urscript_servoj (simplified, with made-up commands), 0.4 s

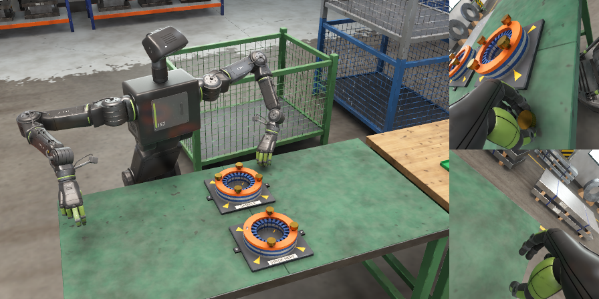R joints 95 111 -98 124 71 -55 28, 338 -478 168, 0 1 -100, 99 -17 0, 46, tips 15 17 125, 23 77 125, 6 77 125, -10 41 66, -21 39 60. L joints 69 110 -111 119 125 -35 -87, 213 397 25, 1 2 -100, -47 88 1, 27, tips 15 -24 125, 21 -66 126, 4 -66 126, -12 -63 122, -28 -64 109. Torso joints 444. Base. Camera 1670 -667 1217, -73 43 -53, 51 86 -1
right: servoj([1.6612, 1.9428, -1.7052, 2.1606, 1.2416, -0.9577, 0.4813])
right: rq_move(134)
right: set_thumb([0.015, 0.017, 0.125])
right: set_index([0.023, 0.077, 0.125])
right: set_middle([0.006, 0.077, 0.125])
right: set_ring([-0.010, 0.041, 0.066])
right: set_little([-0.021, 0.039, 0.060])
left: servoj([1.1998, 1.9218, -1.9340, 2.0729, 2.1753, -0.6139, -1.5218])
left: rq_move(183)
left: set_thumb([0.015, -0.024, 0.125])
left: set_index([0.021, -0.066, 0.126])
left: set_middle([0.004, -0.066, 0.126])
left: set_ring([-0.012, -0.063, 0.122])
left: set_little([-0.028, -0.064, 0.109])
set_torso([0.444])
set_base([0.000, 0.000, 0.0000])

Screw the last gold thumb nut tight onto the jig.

right: set_middle([0.006, 0.078, 0.125])
left: servoj([1.1974, 1.9315, -1.9168, 2.0805, 2.1712, -0.6268, -1.5107])
left: rq_move(231)
left: set_thumb([0.017, -0.048, 0.117])
left: set_index([0.020, -0.052, 0.121])
left: set_middle([0.004, -0.059, 0.123])
left: set_ring([-0.012, -0.059, 0.122])
left: set_little([-0.028, -0.061, 0.109])
set_base([0.000, 0.000, 0.0003])
